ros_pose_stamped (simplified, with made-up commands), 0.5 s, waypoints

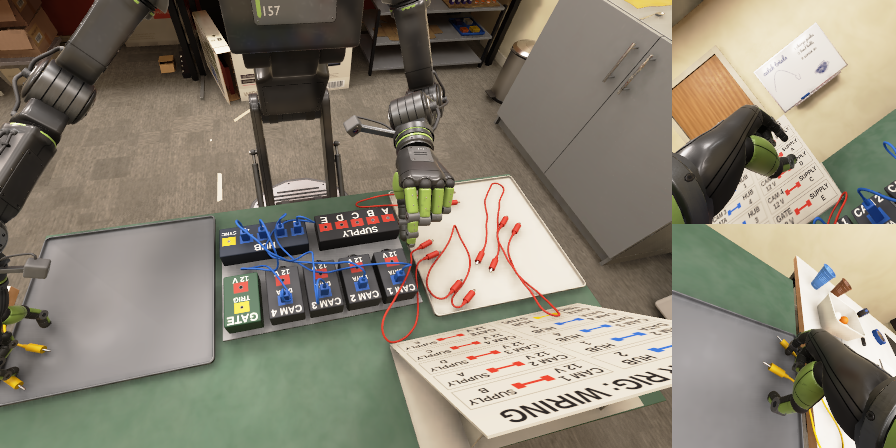R 555 -552 20, 0 0 -100, 93 -35 0, 43, tips 15 7 120, 15 87 121, 6 43 75, -10 40 66, -21 39 60. L 569 98 229, 71 -15 -68, -66 17 -73, 12, tips 15 -27 124, 15 -66 125, 6 -43 74, -10 -41 66, -21 -39 59. Base. Camera 792 -80 625, -54 16 -82, 21 98 5
right_pose: {position: {x: 0.5550, y: -0.5523, z: 0.0201}, orientation: {x: -0.823, y: -0.568, z: -0.001, w: 0.002}}
right_gripper: {position: 0.0434}
right_thumb: {thumb_x: 0.0147, thumb_y: 0.0068, thumb_z: 0.1196}
right_index: {index_x: 0.0150, index_y: 0.0872, index_z: 0.1207}
right_middle: {middle_x: 0.0060, middle_y: 0.0433, middle_z: 0.0746}
right_ring: {ring_x: -0.0098, ring_y: 0.0401, ring_z: 0.0663}
right_little: {little_x: -0.0214, little_y: 0.0393, little_z: 0.0597}
left_pose: {position: {x: 0.5693, y: 0.0983, z: 0.2289}, orientation: {x: -0.568, y: 0.720, z: -0.307, w: 0.254}}
left_gripper: {position: 0.0124}
left_thumb: {thumb_x: 0.0150, thumb_y: -0.0273, thumb_z: 0.1245}
left_index: {index_x: 0.0152, index_y: -0.0661, index_z: 0.1252}
left_middle: {middle_x: 0.0064, middle_y: -0.0434, middle_z: 0.0743}
left_ring: {ring_x: -0.0099, ring_y: -0.0406, ring_z: 0.0656}
left_little: {little_x: -0.0215, little_y: -0.0395, little_z: 0.0592}
base: {forward: 0.0000, left: 0.0000, turn_left: 0.000}

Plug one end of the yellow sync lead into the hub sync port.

right_pose: {position: {x: 0.5549, y: -0.5522, z: 0.0198}, orientation: {x: -0.821, y: -0.571, z: 0.000, w: 0.000}}
right_gripper: {position: 0.0270}
right_thumb: {thumb_x: 0.0157, thumb_y: 0.0186, thumb_z: 0.1074}
right_index: {index_x: 0.0161, index_y: 0.0750, index_z: 0.1076}
right_middle: {middle_x: 0.0061, middle_y: 0.0433, middle_z: 0.0740}
right_ring: {ring_x: -0.0104, ring_y: 0.0401, ring_z: 0.0659}
right_little: {little_x: -0.0214, little_y: 0.0393, little_z: 0.0592}
left_pose: {position: {x: 0.5693, y: 0.0983, z: 0.2290}, orientation: {x: -0.568, y: 0.720, z: -0.307, w: 0.253}}
left_gripper: {position: 0.0133}
left_thumb: {thumb_x: 0.0151, thumb_y: -0.0273, thumb_z: 0.1245}
left_index: {index_x: 0.0155, index_y: -0.0662, index_z: 0.1252}
left_middle: {middle_x: 0.0064, middle_y: -0.0432, middle_z: 0.0747}
left_ring: {ring_x: -0.0099, ring_y: -0.0406, ring_z: 0.0651}
left_little: {little_x: -0.0209, little_y: -0.0389, little_z: 0.0583}
base: {forward: -0.0003, left: 0.0004, turn_left: 0.000}
